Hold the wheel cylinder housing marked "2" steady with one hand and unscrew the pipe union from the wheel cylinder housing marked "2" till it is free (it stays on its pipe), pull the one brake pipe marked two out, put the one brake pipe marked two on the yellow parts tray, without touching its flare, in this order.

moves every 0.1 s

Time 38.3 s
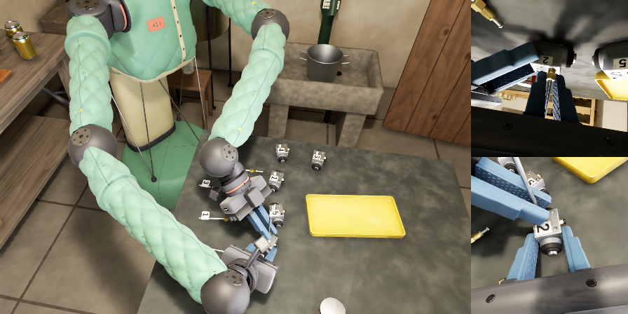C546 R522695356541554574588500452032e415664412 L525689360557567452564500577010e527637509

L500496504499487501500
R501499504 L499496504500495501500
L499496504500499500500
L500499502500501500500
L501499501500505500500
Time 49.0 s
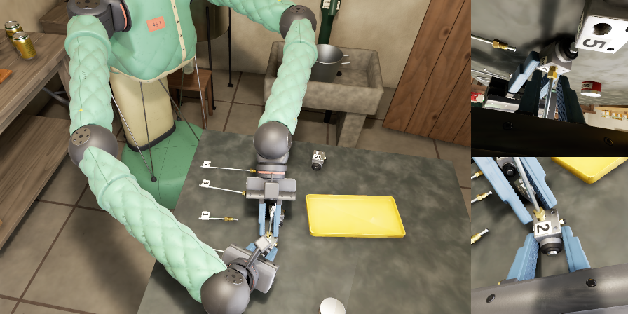C546 R522696356541554573587500451032e414664412 L523688360492567426599499489020e552642525

L498499502499525500500
L498498502500526500500
L497498502500528500500
L497499503500527500500
L499498503499524500500
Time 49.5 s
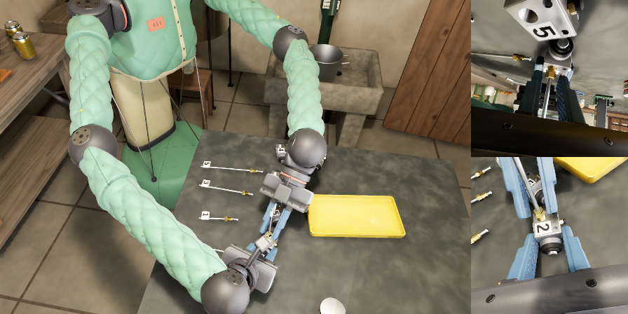C546 R522696356541554573587500451032e414664412 L523688360457567439582500442020e546657521

R500499503 L499497503499518500500
L498497504500513500480
L498498504500507500500
hold
hold
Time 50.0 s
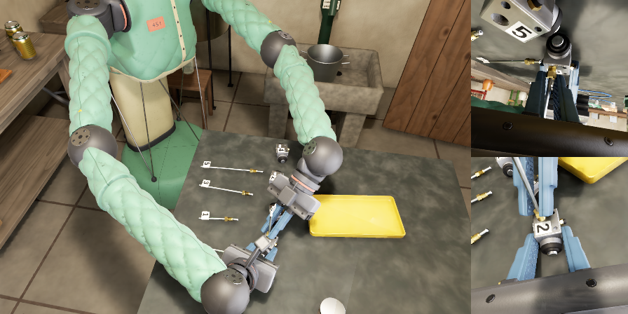C546 R522696356541554573587500451032e414664412 L522688360445566449568500427011e537657515

L500498503500500499500
hold
hold
R500499502 L500498502500495500500e492498496
L501498501500489500500
L501498501500483499500
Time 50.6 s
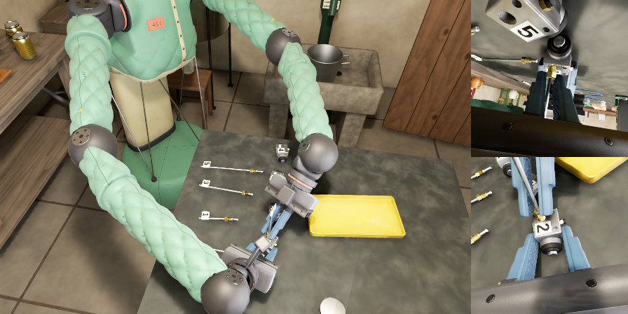C546 R522696356541554573587500451032e414664412 L522688360449567445574500432010e541657518

L501498501500478500500
L501498501500475500500
L501498501500475500500e508483505
L501498502500476501500
L501498502501477501500
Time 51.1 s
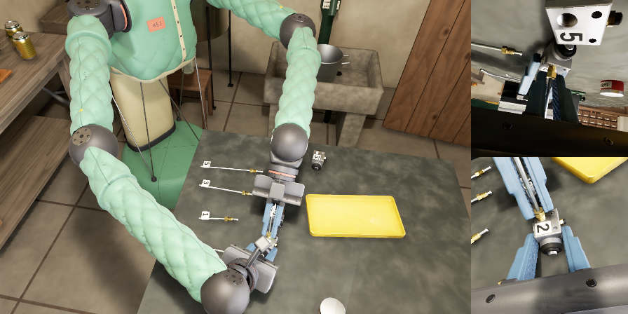C546 R522696356541554573587500451032e415664412 L523688360478566428596499471010e553648526

L501498502501476500500
L501498502501476500500
R499499503 L501498502500475501500
L501498503500473501500
L501499503500468501500e471505477
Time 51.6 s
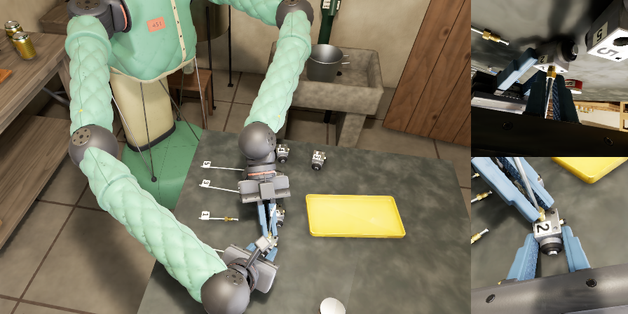C546 R522696356541554573587500451032e414664412 L524688360518566427597500524010e548633523

L501499503500462501500
R500499502 L501499503500459501500
L501499503500460501500
L501498503500467501500
L500498503499477501510e453515476
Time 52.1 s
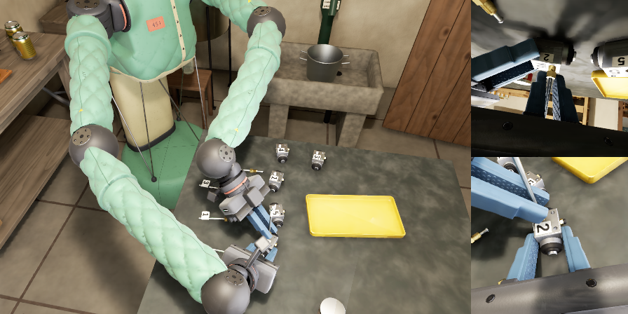C546 R522696356541554573587500451032e415664412 L525688360560567455560500580010e526634509

L500498503499488501500
R501499503
L500498503500499501500
L500499502500500500500
R500499503 L499499501500506500500
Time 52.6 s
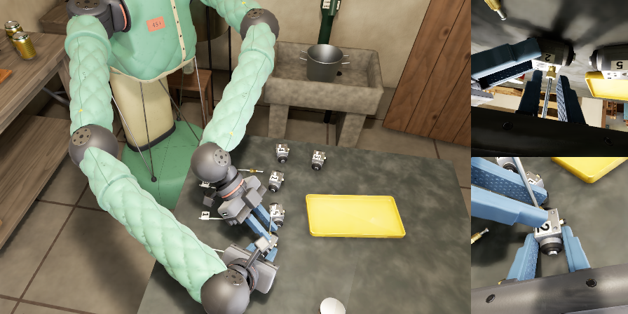C546 R522696356541554573587500451032e415664412 L525688360562567459555500584020e521635506

L499499501500513500500
R500499503 L501498501500524500500e528503514
L499498501500534500500
L499497501500541500500
L497498500500544500500e536513522
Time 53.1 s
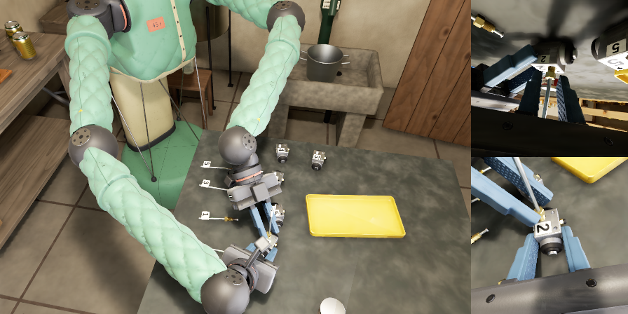C546 R522696356541554573587500451032e415664412 L524688360530567432592499540020e541634518

L498498500499539501500
L498497501499533501500e516523510
R499499503 L497499502500528500500
L498497501499526500500
L498499502500526501500
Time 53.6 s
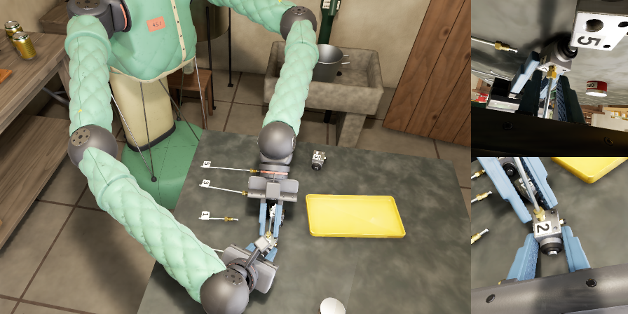C546 R522696356541554573587500451032e414664412 L523688360487567427599500483020e552642525

L499498502500526500500
R500499503 L498498502499527500500
L497498503499527500500
L498499503500526500500
L498498503500524500500
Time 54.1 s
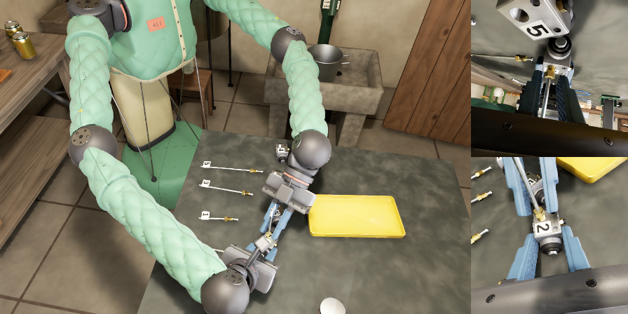C546 R522696356541554573587500451032e414664412 L523688360456567440581500441020e546656521

L497498503499518500500
L499497504499511499480
L500497504500505499500
L500497503500502500500
hold
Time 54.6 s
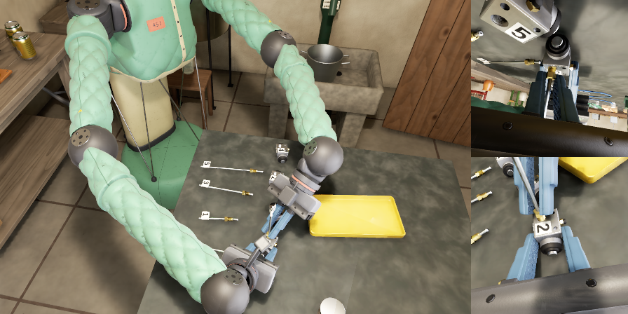C546 R522696356541554573587500451032e414664412 L523688360445567450567500426011e537657515

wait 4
L498498502
hold
hold
L499498501500494500500e492499495
L499498501500488500500
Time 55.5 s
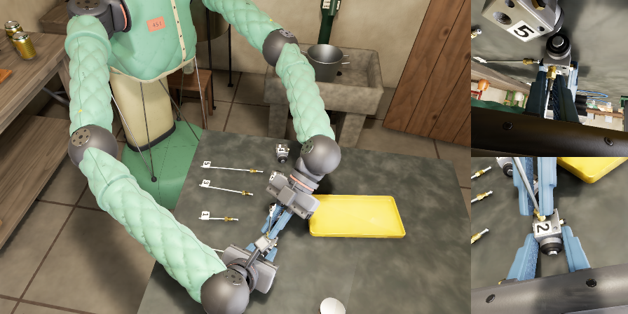C546 R522696356541554573587500451032e414664412 L522688360449567446572500431010e539656516

L500498501499483500500
L501498501500479500500
L501498501500476500500e511490506
L500498501500475500500
L500498502500476501500
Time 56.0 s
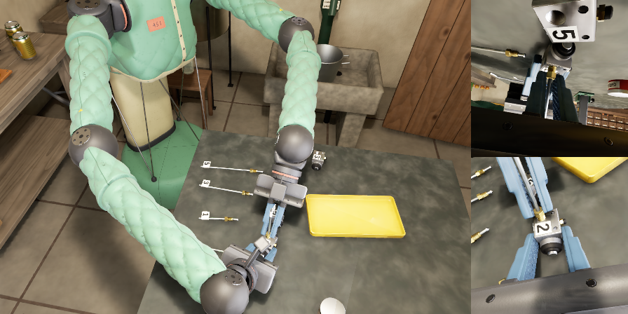C546 R522696356541554573587500451032e414664412 L523688360472566430593499462010e552650525

L501498502500477501500
L501498502501477501500e489476491
Re519497504 L500498502501477501500
R500499503 L500498502501475500500
L501498502500472500500e476492483
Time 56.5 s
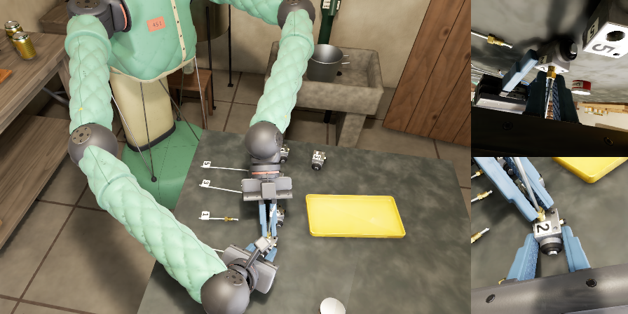C546 R522696356541554574588500452032e414663411 L524688360510566426599499513010e549633524

L501498502500467501500e471509478
L502498502500463502500
R501499503 L502499503500460501500
L501498503500460501500
R500499503 L500498503499467501500
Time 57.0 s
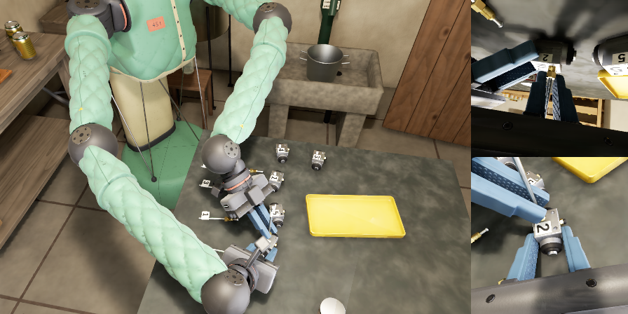C546 R522696356541554573587500451032e415663412 L525688360555567450568500574010e530632511

L500498503499477501510e452515475
L500498504500487501500
R501499504
L500498503
L501499502500501500500
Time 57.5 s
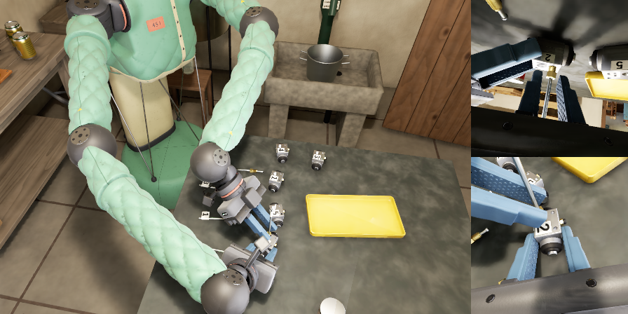C546 R522696356541554573587500451032e414663411 L525688360562567459555500584020e520633506

L500499501500505500500
R500499503 L499498501500511500500
L500498501500521500500
L499499501500531500500e536506518
L499499501500538501500
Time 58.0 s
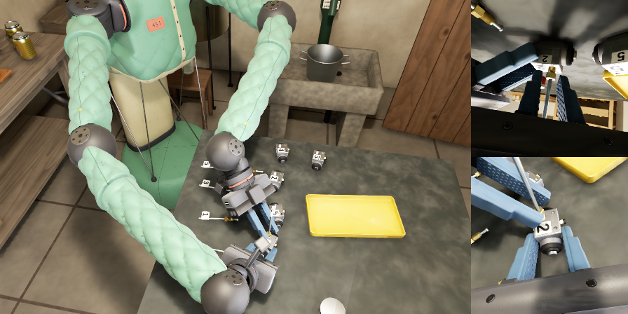C546 R522696356541554573587500451032e414663411 L524688360548567443577500563020e534632513

L498498500500541501500e537515522
R500499503 L498498500499538500500
L497497501499533500500
L497499502500528500500
L498498501499525501500
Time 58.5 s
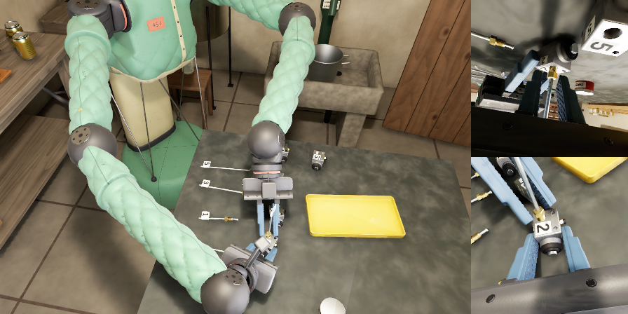C546 R522696356541554573587500451032e414663411 L523688360499567426600499498020e551638524

L498498501499523501500
R500499503 L499498502500521500500
L498499503500522500500
L498499503500523500500e482531486
L498499502500524500500
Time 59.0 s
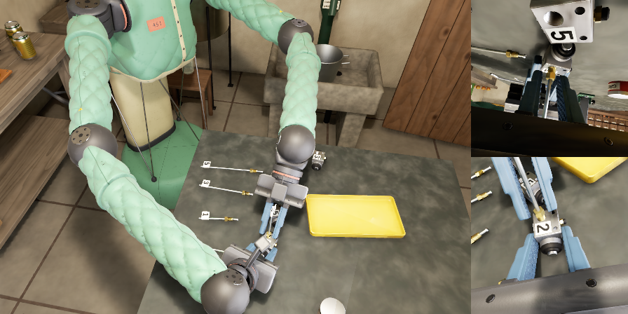C546 R522696356541554573587500451032e414663411 L523688360469567433591500458020e551652525

L498497502499525500500
L498499503499523500500
L498498503500520500500
L498497503500515499500
L498497504499509499480
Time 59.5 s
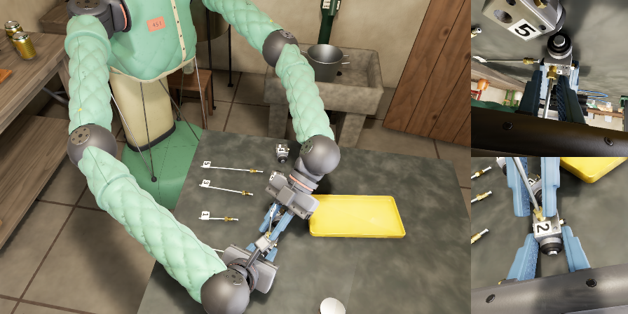C546 R522696356541554573587500451032e414663411 L522688360446567448569500428020e539657516

hold
L500498503500501500500
R500499503
hold
hold
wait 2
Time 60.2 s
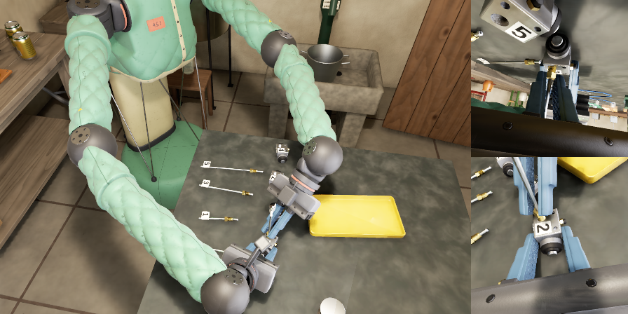C546 R522696356541554573587500451032e414663411 L522688360445567449568500426010e537657515

L499498501500494500500
L499498501500488500500e504502502
L500498501500483500500
L501498501500479500500
L501498501500476500500
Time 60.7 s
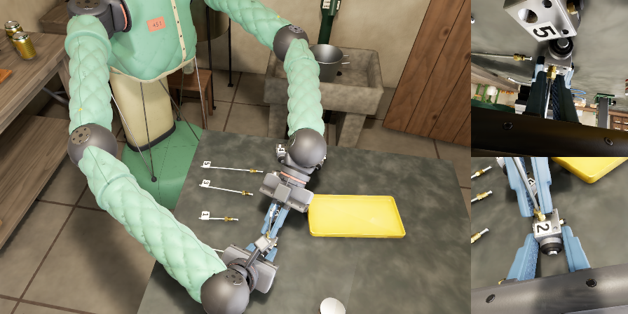C546 R522696356541554573587500451032e414663411 L523688360463567435586499449010e548656522

L501498501501475501500e506484504
L500498501500475501500
R500499503 L500498501500477500500
L500498501500477500500
L500498502500477501500e486479489
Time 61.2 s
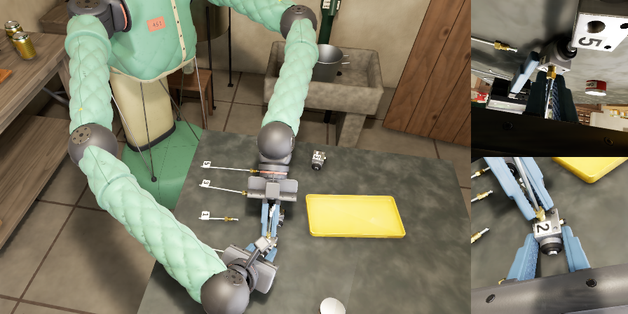C546 R522696356541554573587500451032e414663411 L523688359492566425599499489010e552641525

L501498502501476501500
L501498502501472501500
L501498502500467501500e470505477
L501498502500462501500
L502498503500460501500
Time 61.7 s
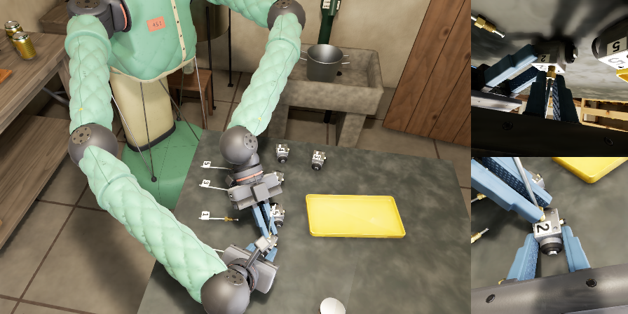C546 R522696356541554573587500452032e415663412 L524688360534567434589500545010e541632518

L501498503499460501500
L501498503499467501500
L500498503499476500510
R501499504 L500498503499487500500
hold
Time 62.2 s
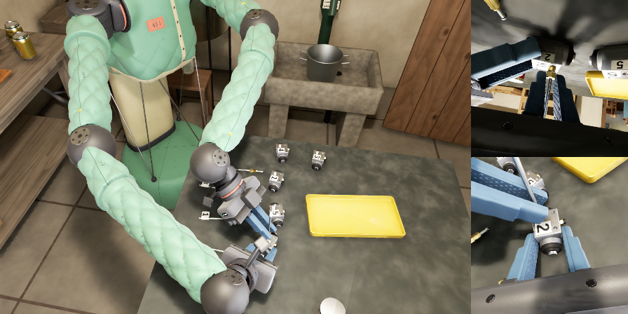C546 R522696356541554573587500451032e414663411 L525688360563566459554500584020e521635506

L500498503500500501500
R501499503 L501499502500501501500
L500499501500505500500e495507498
R500499503 L500499501500511500500e507504504
L500497501500521500500
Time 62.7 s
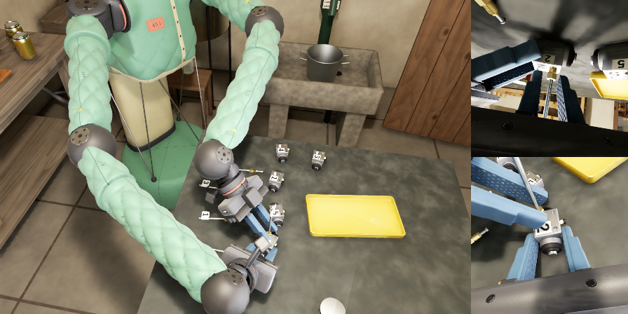C546 R522696356541554573587500451032e414663411 L524688360557567452565500576020e524633508

L499497501500531500500
L499498500500538500500e540510523
L498499500500540501500
L497498500500537501500
L497498501499532500500e517524510
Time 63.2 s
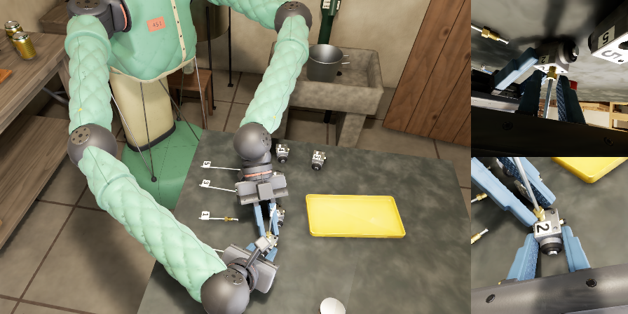C546 R522696356541554573587500451032e414663411 L524688360514567427598500519020e547636522

L497498501499528500500
R499499502 L498497502499525500500
L499498502500523501500
L499498502500522501500
L498499502499522500500
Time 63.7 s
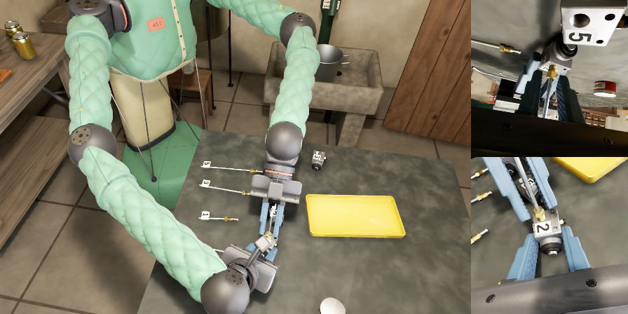C546 R522696356541554573587500451032e414664411 L523688360484567427598500478020e553647526

R500499503 L498499502499523500500
L498499502500524500500e474524482
L498498502500525500500
L498497503500523499500
L498499504500520499500
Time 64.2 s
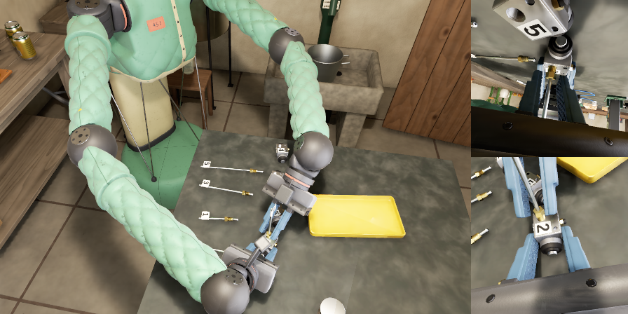C546 R522696356541554573587500451032e414663411 L522688360452567444576500435020e544657520

L499497504499514500500
L499497504499508500480
L500497503500504500500
L499497503
hold
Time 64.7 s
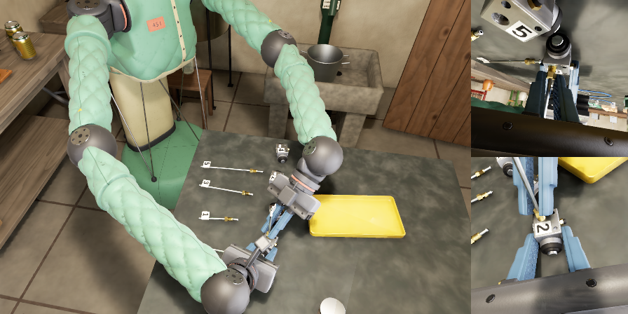C546 R522696356541554573587500451032e414663411 L522688360445567449568500427011e537656515

hold
hold
L499498501500495499500
L500498501500489499500
L501498501500483500500
